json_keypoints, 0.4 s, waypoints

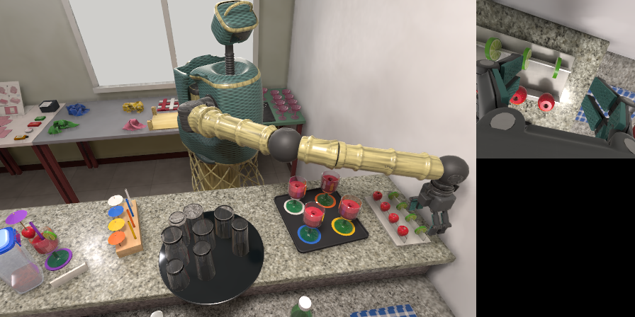R 957 199 1200, 4 10 -99, 88 -48 -1, 96. Base. Camera 1094 -667 1954, -66 44 -61, 57 82 -2
{"arm": {"points": [952.4, 187.0, 1319.2, 905.9, 226.3, 1200.6, 1008.1, 171.1, 1199.1]}, "base": [0.0, 0.0, 0.000]}

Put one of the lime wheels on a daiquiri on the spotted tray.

{"arm": {"points": [959.2, 194.2, 1308.2, 914.4, 234.0, 1189.1, 1016.8, 179.0, 1188.9]}, "base": [0.3, 0.0, 0.000]}
